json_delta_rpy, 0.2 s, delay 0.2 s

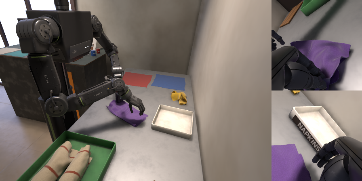R 450 -37 866, 3 0 -100, 98 17 3, 34, tips 13 16 104, 18 63 105, 4 63 105, -11 64 102, -23 65 91. L 286 92 832, 0 -2 -100, -47 88 -2, 0, tips 13 -34 106, 18 -44 106, 5 -42 107, -10 -38 103, -23 -40 92. Base. Camera 613 -721 1383, -21 85 -48, 97 26 3

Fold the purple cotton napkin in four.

{"right": {"position": {"x": 7.0, "y": 13.3, "z": -6.8}, "rotation": {"roll": 0.2, "pitch": 0.4, "yaw": -1.2}}}
